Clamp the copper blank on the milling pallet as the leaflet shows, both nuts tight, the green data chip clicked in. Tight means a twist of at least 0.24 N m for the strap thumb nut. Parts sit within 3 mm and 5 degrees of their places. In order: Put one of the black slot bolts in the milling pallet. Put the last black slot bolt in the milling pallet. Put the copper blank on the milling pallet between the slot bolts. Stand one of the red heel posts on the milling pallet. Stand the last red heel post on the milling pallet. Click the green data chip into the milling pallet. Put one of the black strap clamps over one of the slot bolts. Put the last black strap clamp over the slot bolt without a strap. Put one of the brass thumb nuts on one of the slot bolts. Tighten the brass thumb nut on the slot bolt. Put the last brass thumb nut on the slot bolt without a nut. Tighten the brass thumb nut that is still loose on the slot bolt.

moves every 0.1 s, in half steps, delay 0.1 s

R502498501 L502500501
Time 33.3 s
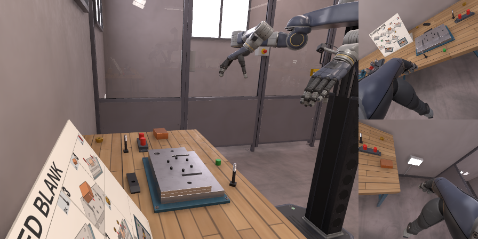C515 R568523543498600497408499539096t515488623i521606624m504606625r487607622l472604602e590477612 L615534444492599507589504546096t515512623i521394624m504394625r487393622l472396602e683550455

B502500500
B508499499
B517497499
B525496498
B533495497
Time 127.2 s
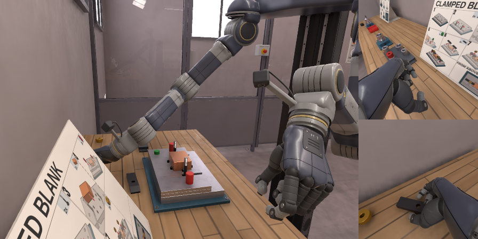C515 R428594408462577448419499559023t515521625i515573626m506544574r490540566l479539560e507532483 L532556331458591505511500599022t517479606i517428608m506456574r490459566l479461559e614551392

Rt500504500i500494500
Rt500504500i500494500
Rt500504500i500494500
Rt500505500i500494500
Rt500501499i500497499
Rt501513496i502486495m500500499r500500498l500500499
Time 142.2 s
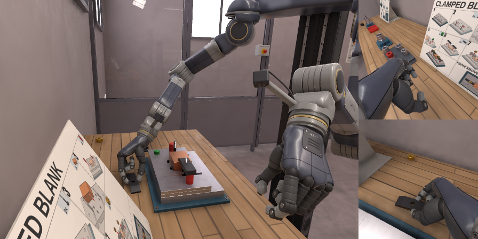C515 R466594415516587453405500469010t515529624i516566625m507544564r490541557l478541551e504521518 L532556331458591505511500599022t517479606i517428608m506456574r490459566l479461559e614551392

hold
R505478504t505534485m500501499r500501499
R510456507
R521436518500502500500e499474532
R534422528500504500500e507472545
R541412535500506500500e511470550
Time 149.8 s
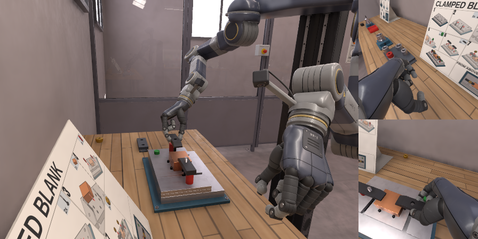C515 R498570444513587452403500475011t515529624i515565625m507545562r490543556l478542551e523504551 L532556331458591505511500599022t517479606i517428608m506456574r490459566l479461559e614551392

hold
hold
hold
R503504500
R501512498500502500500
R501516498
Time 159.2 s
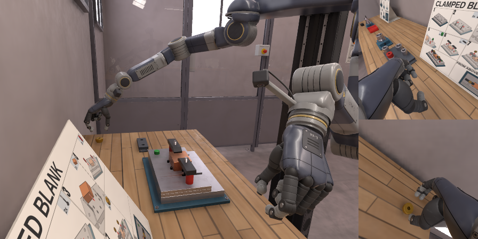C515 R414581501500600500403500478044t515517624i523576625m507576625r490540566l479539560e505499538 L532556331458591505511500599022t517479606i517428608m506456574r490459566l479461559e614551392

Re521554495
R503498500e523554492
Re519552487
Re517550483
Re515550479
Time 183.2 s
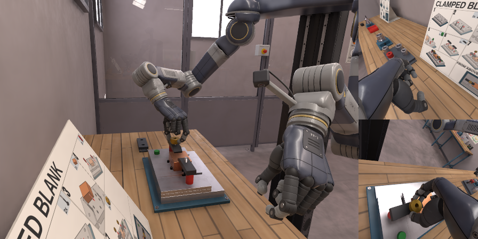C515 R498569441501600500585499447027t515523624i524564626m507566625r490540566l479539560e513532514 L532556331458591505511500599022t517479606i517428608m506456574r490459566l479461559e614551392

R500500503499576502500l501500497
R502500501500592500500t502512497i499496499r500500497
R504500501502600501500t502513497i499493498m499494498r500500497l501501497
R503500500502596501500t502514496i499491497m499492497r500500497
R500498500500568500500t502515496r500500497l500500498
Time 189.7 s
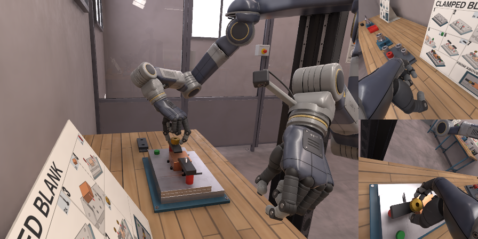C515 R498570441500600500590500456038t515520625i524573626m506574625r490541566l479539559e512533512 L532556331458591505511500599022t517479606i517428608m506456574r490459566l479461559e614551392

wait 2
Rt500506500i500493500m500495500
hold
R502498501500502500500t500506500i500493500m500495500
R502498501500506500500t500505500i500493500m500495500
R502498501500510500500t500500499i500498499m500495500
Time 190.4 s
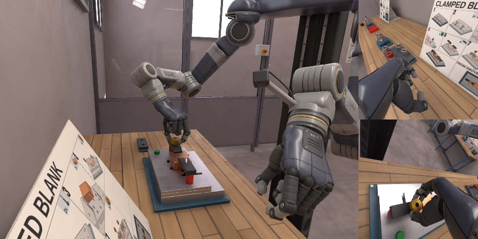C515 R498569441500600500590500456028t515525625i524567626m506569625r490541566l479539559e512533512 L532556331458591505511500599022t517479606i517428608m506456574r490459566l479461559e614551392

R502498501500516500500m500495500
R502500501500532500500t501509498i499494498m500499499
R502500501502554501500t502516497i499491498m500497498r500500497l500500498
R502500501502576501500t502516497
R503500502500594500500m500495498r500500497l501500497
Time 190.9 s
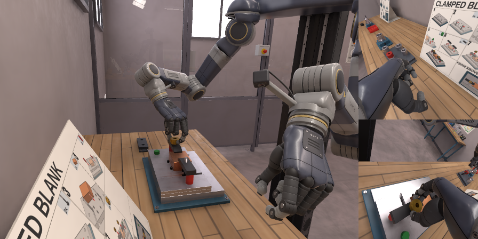C515 R498570441500600500570500428024t514527624i525565626m506567625r490541564l479539558e524540515 L532556331458591505511500599022t517479606i517428608m506456574r490459566l479461559e614551392

R504500501499600502500t503514497i498491498m500494498r500500497e623554491
R503500500500596500500t504515496i498490497m500493497r500500497l501501498
R500498500500570500500t504517495i498489497m500492497r500500497l500500498
R500498500502540501500t504518495i498488497r500500497l500500498
R502500501502528501500l500500498
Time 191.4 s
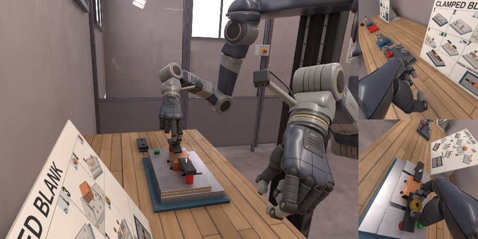C515 R498569441500600500498500400024t514527624i525565626m507567625r490540560l479540555e552551507 L533556331458591505511500599022t517479606i517428608m506456574r490459566l479461559e614551392

R503500502500526500500m499492497r500501497l500501498
R502500501500524500500
R500498500500524503500
R502498501500526503500t504518495r499501499l500501499
R503498500500534500500e564484396
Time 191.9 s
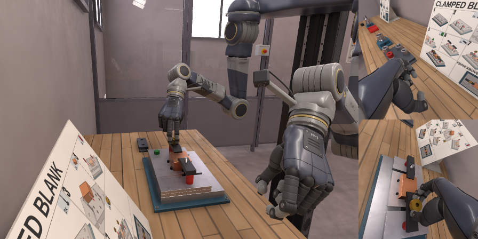C515 R498569441499600499474499404023t515527624i525565626m506566625r490541557l479541552e569552482 L532556331458591505511500599022t517479606i517428608m506456574r490459566l479461559e614551392

R503500500501556498500e571474433
R502500504500578500500r500501499
R505500504500592500500
R505500504503600500500
R503502502503598500500e585406411
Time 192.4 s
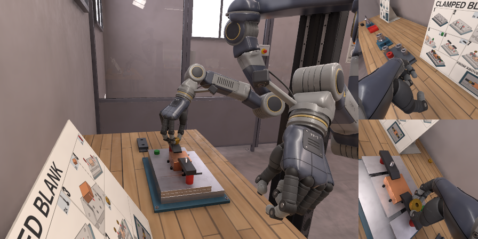C515 R498570441500600499426500433023t515527624i525565626m506566625r490542556l478541551e588543465 L532556331458591505511500599022t517479606i517428608m506456574r490459566l479461559e614551392

R502502501502594501500
R500502503502590501500
R502500501502582501500
R501500498500576500500e496436448
R500500500500570500500e486496485
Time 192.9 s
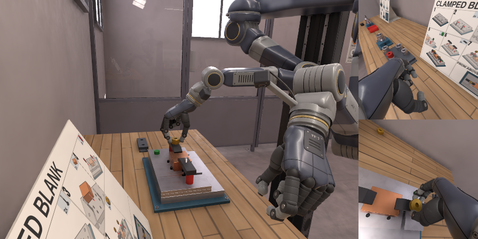C515 R499570441500600500401500513023t515527624i525565626m506566624r490542556l478541551e602515441 L533556331458591505511500599022t517479606i517428608m506456574r490459566l479461559e614551392

R499500502502558501500e481530506
R499500504502534501500
hold
hold
R502500501500500500500
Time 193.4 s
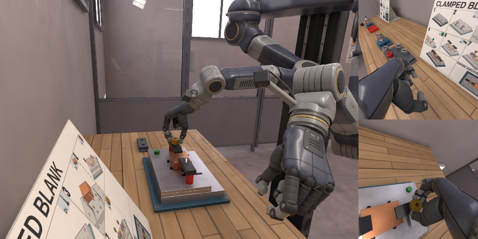C515 R498570441500600500415500552023t515527624i525564626m506566624r490542556l478541551e599516439 L533556331458590505511500599022t517479606i517428608m506456574r490459566l479461559e614551392

Ri497488496m500494498l500500499
Rt502513497i497491498m500496499e498508503
Rt501504499i499497499m500499499l500500501
R500500503500498500500t500499500i501501500m500501500l500500501e497516510
R500500503498496499500t500498500i501502500m500502500e495522516
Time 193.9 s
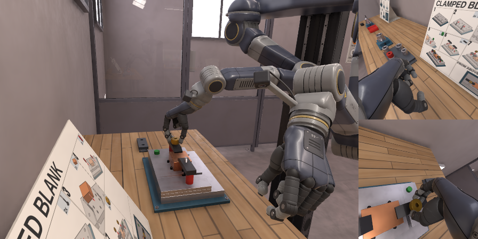C515 R498570441500600500415499552024t515526625i525565626m506566625r490543556l478542551e599517440 L533556331458591505511500599022t517479606i517428608m506456574r490459566l479461559e614551392

R500500503500488500500t500497500i500503500m500503500e498530526
R500500503500468500500t500496500i500505500m500505500r500500501e502548548
R500500503498444499500t500495500i499508499m500506500r500499502l500500502
R500500503498424499500t500497500i499506499m500503500r500498506l501498505e500552567
R500500503500410500500i499503500r500499504l501499503
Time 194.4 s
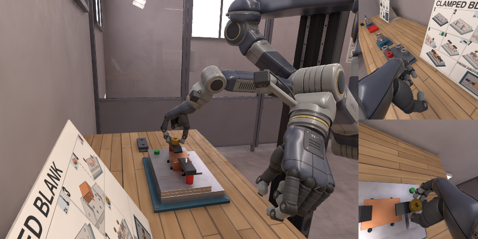C515 R498570441500600500405500530035t515521625i525571626m506572625r490542557l478542552e600527450 L533556331458591505511500599022t517479606i517428608m506456574r490459566l479461559e614551392

R500498503500402500500i499500500l500499502
R499498502498400499500m501500501r500500502l501499503
R499498502498398499500
R502498501498398499500r500500502l501499503e406558577
R502498501498396499500r500500502
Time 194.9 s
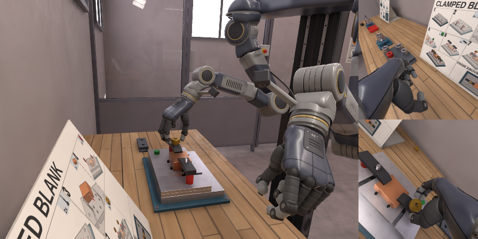C515 R498570441500600501418501443039t515520625i524574626m506573625r490541563l479539558e588545474 L533556331458590505511500599022t517479606i517428608m506456574r490459566l479461559e614551392

R500500503498396499500r500500502
R502502504498396499500r500500502
R502502504500398497500e354496614
R502502504500398497500r500499501
R502502507501398498500
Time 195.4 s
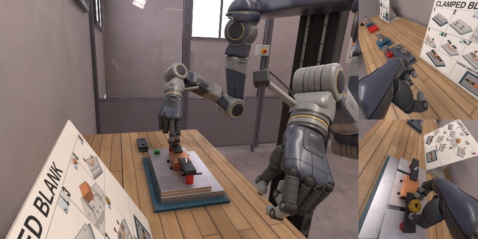C515 R498569440499600500502500400038t515520625i524574626m507573626r490541565l479539559e554552500 L532556331458591505511500599022t517479606i517428608m506456574r490459566l479461559e614551392

R502502504501398498500
R502502501500400497500e378444514
R503500500500412497500e391438510
R502498501500432500500e408436510
R502498504500462500500
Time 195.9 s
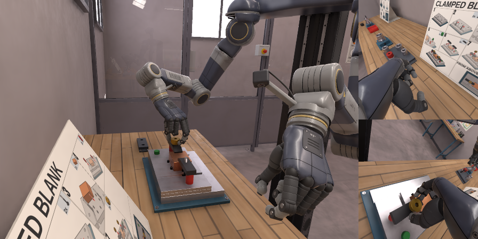C515 R498570441500600500581500442038t515520625i524574626m507573626r490540566l479539559e520539510 L532556331458591505511500599022t517479606i517428608m506456574r490459566l479461559e614551392

hold
hold
R502500501500500500500
Re493494502
hold
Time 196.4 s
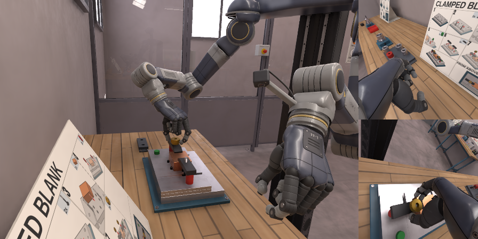C515 R498570441500600500590500457038t515520625i524574626m507573626r490540566l479539559e513534511 L532556331458591505511500599022t517479606i517428608m506456574r490459566l479461559e614551392

hold
hold
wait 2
R504498501
hold
hold
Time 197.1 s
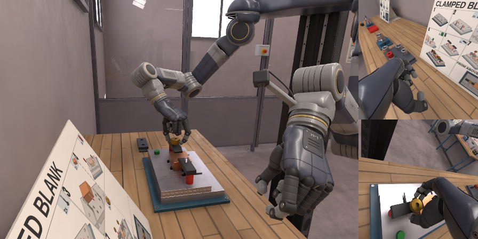C515 R498570441500600500590500457038t515520625i524574626m507573626r490540566l479539559e513533511 L532556331458591505511500599022t517479606i517428608m506456574r490459566l479461559e614551392

hold
Rt500506500i500495500m500494500
R502498501500502500500e492492507
Ri500494500m500494500e490488510
R502498501500504500500t500505500i500494500m500494500
R503500500500510500500t500500499i500494500m500499499e501498508
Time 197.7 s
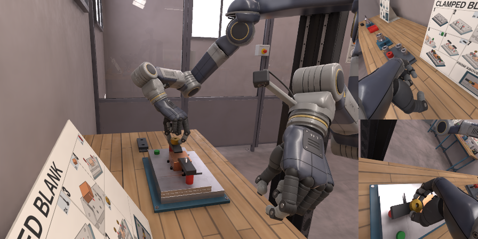C515 R498569441500600500590500456028t515525625i524568626m507568626r490540566l479539559e512532512 L532556331458591505511500599022t517479606i517428608m506456574r490459566l479461559e614551392

R502500501499516502500i500494500
R502500501499534502500t501506499i500498499m499496498
R502500501500554500500t501513498i499497498m499492498r500501498l500501499
R502500501500576500500t502516497i499496498m499492498r500500497l501500497
R502500501500594500500t502514497i499494499m500492498r500500497l501500497e600550516
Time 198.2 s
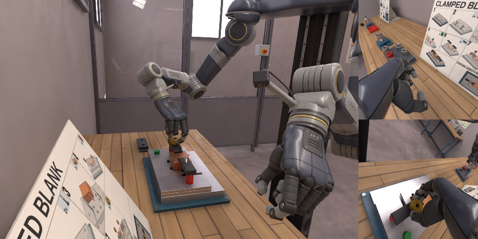C515 R498570441500600500570500428025t514526624i524565625m506567625r490540565l479539559e518536516 L532556331458591505511500599022t517479606i517428608m506456574r490459566l479461559e614551392

R502500501500600500500i499493499r500500497l501501497
R502500501500598500500t502515496i499492498m500490497r500500497l501500497
R502500501500582500500t502517495i498492497m500489496r500500497l500500498
R502500501502566501500t502518495i498492497r500500497l500500498e591528450
R497498500502558501500r500501497l500501498e538498516
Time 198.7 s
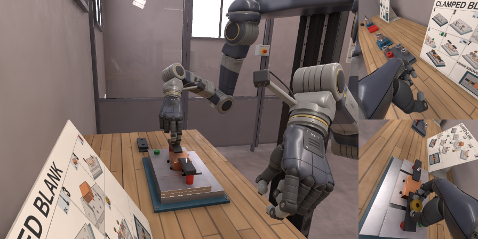C515 R499570441500600500486500401024t514527624i524564625m507566626r490540560l479539554e554551509 L532556331458591505511500599022t517479606i517428608m506456574r490459566l479461559e614551392

R499498502502560501500e483466591
R502500504500566500500e466454604
R504500505498572499500r500501498l500501499e476468559
R503500502498582499500e491492513
R502500501500592500500e484508481
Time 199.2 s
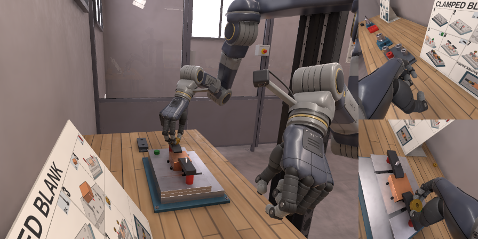C515 R498570441501600500435501424024t515527624i524565625m507566626r490541557l479541552e550544526 L532556331458591505511500599022t517479606i517428608m506456574r490459566l479461559e614551392

R500500500500598500500r499501499l500501499e470516456
R500498500500602500500e482530423
R499498502499592502500
R502498501502576501500
R502500504502566501500
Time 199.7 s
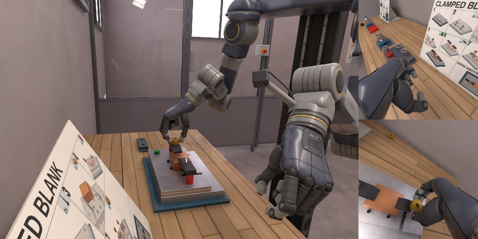C515 R498570441500600499400500501024t515526624i524564625m507566626r490542556l478542551e548549512 L532556331458591505511500599022t517479606i517428608m506456574r490459566l479461559e614551392

R504500505500562500500e618510363
R504500505501560498500e624488348
R503500502503552500500e597470365
R502500501502530501500
hold
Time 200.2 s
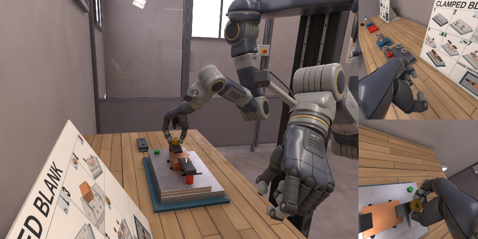C515 R498570441501600500414501551024t515527624i524565625m507566626r490542556l478542551e576550476 L532556331458591505511500599022t517479606i517428608m506456574r490459566l479461559e614551392

hold
hold
hold
Rt502516496i499493498r500501500e507496490
Rt501507498i499497499m500495498
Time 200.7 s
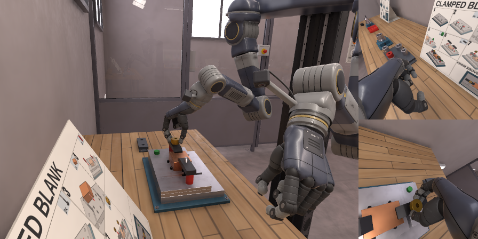C515 R498570441500600500415500552024t515526624i524564625m507566626r490542556l478542551e577549474 L532556331458591505511500599022t517479606i517428608m506456574r490459566l479461559e614551392

R502500504500496500500t500499500i500501500m500501500r500499500e512496491
R502500504500490500500t500498500i500502500m500502500r500499500e512498501
R502500504500470500500t500498500i500503500m500503500
R502500504500450500500t500497500i500504500m500504500
R502498501500440500500t500495500i500506500m500506500r500499502l500499501e490512567
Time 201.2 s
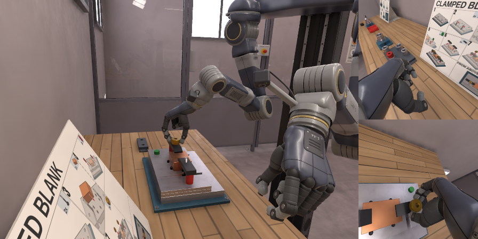C515 R499570441500600500407500538030t515524624i524568625m507569626r490542556l478542551e579549476 L533556331458590505511500599022t517479606i517428608m506456574r490459566l479461559e614551392

R500496500500440500500t500497500m500504500r500499506l501498505e536492519
R502498501500442500500r500499505l500499504e553484499
R503500502500434500500l500499503
R502500501500416500500r500500502l501498503
R500500503499404502500r500500502l501498503
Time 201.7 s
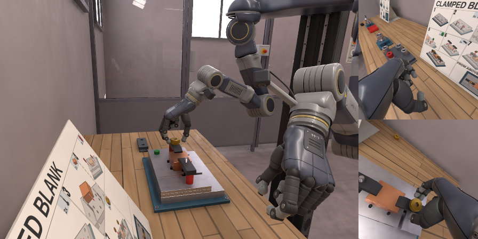C515 R499570441501600500403501477038t515520624i524573625m507573626r490541561l478540555e584549485 L533556331458590505511500599022t517479606i517428608m506456574r490459566l479461559e614551392

R499500504499400502500r500500502
R499500504500398500500r500500502l500500502
R500498503500396500500r500500502
R502498501500396500500r500500502
R502500501500396500500l500501501
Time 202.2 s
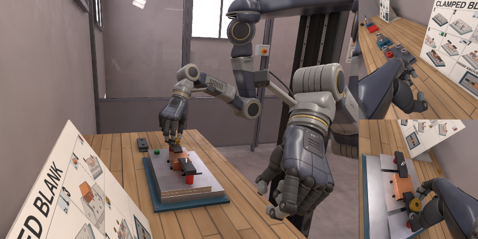C515 R498570441499600500462500407038t515520624i524573625m507573626r490540565l479538559e572552490 L532556331458591505511500599022t517479606i517428608m506456574r490459566l479461559e614551392

R503502502500394497500r500500501e376498540
R502500504501396498500
R502502507501396498500
R503500502501396498500e381464524
R500498503501404498500e384452529
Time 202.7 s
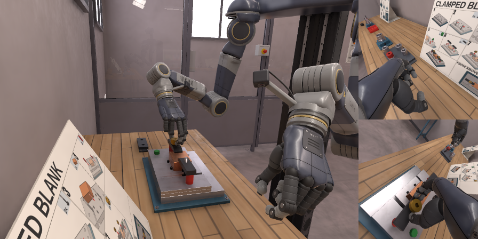C515 R498570441499600499564500424038t515520624i524573625m507573626r490540566l478539560e534548500 L532556331458591505511500599022t517479606i517428608m506456574r490459566l479461559e614551392

R502500504501422498500e398446531
R502500504501448498500e428456524
R502500504500476500500
hold
hold
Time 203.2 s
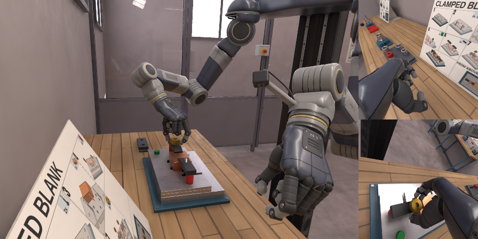C515 R498570441500600500590500457038t515520624i524573625m507573626r490540566l478539560e519540505 L532556331458591505511500599022t517479606i517428608m506456574r490459566l479461559e614551392

hold
Rt500505500i500496500m500494500e494494505
hold
R502498501500502500500t500505500i500496500m500494499e493492510
R502500501500506500500t500504500i500496500m500494499e493494512
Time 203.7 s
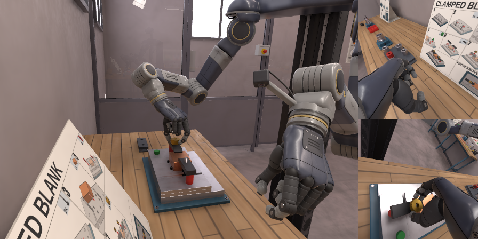C515 R498570441500600500590500456030t515524624i524570625m507569626r490540566l478539560e518539505 L532556331458591505511500599022t517479606i517428608m506456574r490459566l479461559e614551392

R502500501500510500500t500499500i500496500m500499500e498496513
R502498501500516500500t500499500i500496500e502498514
R502498501500534500500i500496500e519506521
R502500501500554500500t500504499i499499500m499497499
R502500501500576500500t501510498i499497499m499494498r500500498l501500498
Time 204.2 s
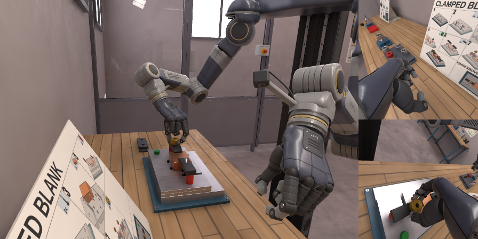C515 R498570441500600500575500434027t515524624i524565625m507568626r490540566l478539560e523541511 L532556331458591505511500599022t517479606i517428608m506456574r490459566l479461559e614551392

R503500500499592502500t501516496i499495498m499492497r500500497
R503498500499598502500i499494498m500491497l501500497
R502498501500598500500t502516496i499493498m500490496r500500497
R502498501500596500500t502515496r500500497l501500497
R500498500502592501500
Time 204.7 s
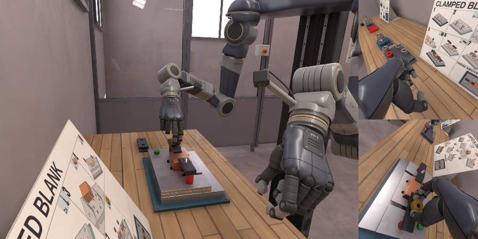C515 R499570441500600499503499400024t515527624i524564625m506567626r490540562l479539556e549551505 L532556331458591505511500599022t517479606i517428608m506456574r490459566l479461559e614551392

R500498500502594501500t501514496r500500497l500500498e630490380
R500498503502598501500l500500498
R502500504503600500500e617452412
R501500506502602501500r500501498l500501498
R501500506502600501500e589430416
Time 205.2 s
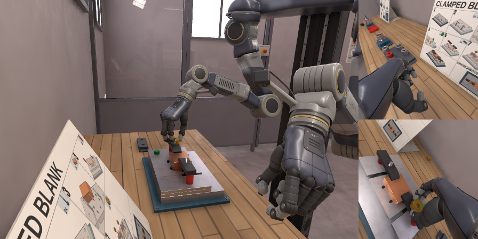C515 R498570441501600500422500438024t516527624i524564625m506567625r490540559l479539553e585547475 L532556331458591505511500599022t517479606i517428608m506456574r490459566l479461559e614551392

R501500506503598500500
R501500506503598500500t500514496r499501499l500501499
R502500504502596501500
R502498504502588501500e501446434
R502498504502574501500t499514497r500501499l500501499e479492472
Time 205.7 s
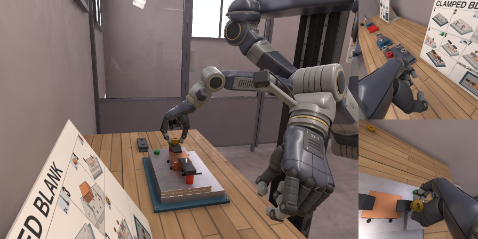C515 R498570440500600499403501524023t516527624i524565625m506567625r490542557l478541551e601526450 L532556331458591505511500599022t517479606i517428608m506456574r490459566l479461559e614551392

R501498506502550501500
R502498507500524500500
R502498507
R502498507501500498500
hold
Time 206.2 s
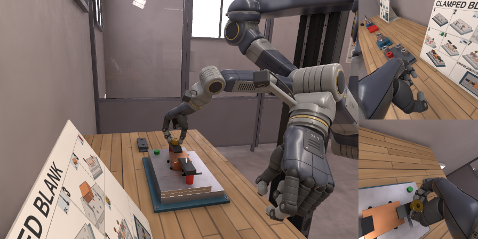C515 R498570441500600499415500553024t515527624i524564625m506567625r490542556l478542551e598524445 L532556331458591505511500599022t517479606i517428608m506456574r490459566l479461559e614551392

hold
R500498503500500500500
hold
hold
hold
R500500503500500500500
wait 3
R504498505t500511497i499496499m500493498e498508506
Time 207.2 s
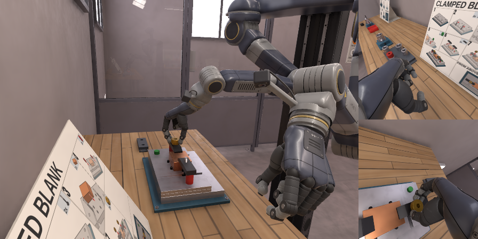C515 R498570440500600499415500553024t515527624i524564625m506567625r490542556l478542551e598524445 L533556331458591505511500599022t517479606i517428608m506456574r490459566l479461559e614551392

R504498508501498498500t500503499i500499499m500498499e498514513
R502498507503494500500t500499500i500501500m500501500e497518518
R502500507500490500500t499498500i500502500m500502500e497520520
R504500505500470500500t499497500i500503500m500503500
R502500504500446500500t499496500i500505500m500504500
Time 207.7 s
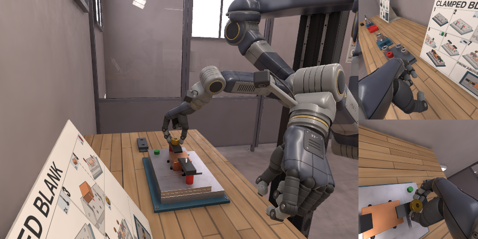C515 R498570441500600500410500543029t515524624i524567625m507569626r490542556l478542551e598529451 L533556331458591505511500599022t517479606i517428608m506456574r490459566l479461559e614551392

R500500503498422499500t500495500i499506500m500504500r500498503l500499501
R500500503498406499500t500497500r500498506l501498505
R500498503500398500500l500498504
R499498502500396500500l501499506
R500498500497396500500r500500502
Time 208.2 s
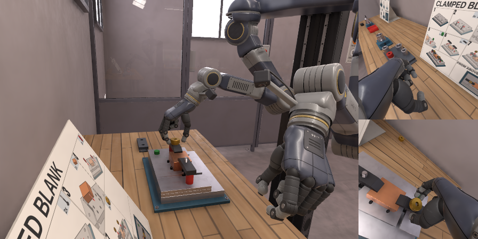C515 R499570441500600501405501469038t515520624i523573625m507573626r490540562l478540555e596539467 L533556331458590505511500599022t517479606i517428608m506456574r490459566l479461559e614551392

R500498500497396500500r500500502l501499504
R502498501498396499500r500500502l500500502
R503500502501396498500r500500502l500500501
R503500502501396498500r500500502
R503502502500396497500e358498592
